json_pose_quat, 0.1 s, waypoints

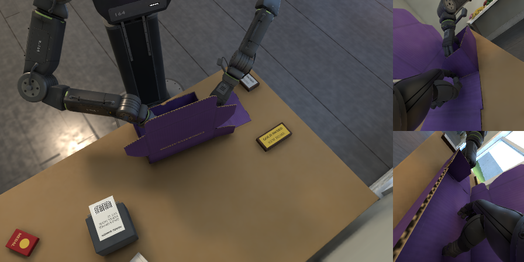R 448 -50 14, 21 -5 -98, 27 96 1, 70, tips 13 -2 104, 18 81 105, 3 81 105, -11 81 102, -23 80 90. L 392 167 7, 7 -19 -98, -49 85 -20, 0, tips 27 -66 80, 23 -91 102, 4 -34 53, -9 -31 49, -19 -32 45. Base. Camera 970 -151 1038, -43 19 -88, 38 92 1
{"right": {"position": [0.448, -0.050, 0.014], "rotation": [0.107, 0.134, 0.985, -0.008], "gripper": 0.070, "thumb": [0.013, -0.002, 0.104], "index": [0.018, 0.081, 0.105], "middle": [0.003, 0.081, 0.105], "ring": [-0.011, 0.081, 0.102], "little": [-0.023, 0.080, 0.090]}, "left": {"position": [0.392, 0.167, 0.007], "rotation": [0.009, -0.255, 0.962, -0.100], "gripper": 0.000, "thumb": [0.027, -0.066, 0.080], "index": [0.023, -0.091, 0.102], "middle": [0.004, -0.034, 0.053], "ring": [-0.009, -0.031, 0.049], "little": [-0.019, -0.032, 0.045]}, "base": [0.000, 0.000, 0.000]}

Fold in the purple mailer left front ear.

{"right": {"position": [0.448, -0.050, 0.004], "rotation": [0.105, 0.133, 0.985, -0.014], "gripper": 0.071, "thumb": [0.014, -0.002, 0.104], "index": [0.021, 0.085, 0.104], "little": [-0.023, 0.081, 0.089]}, "left": {"position": [0.392, 0.129, 0.002], "rotation": [-0.045, -0.144, 0.979, -0.138], "thumb": [0.028, -0.066, 0.080], "index": [0.023, -0.093, 0.101], "little": [-0.018, -0.032, 0.045]}}
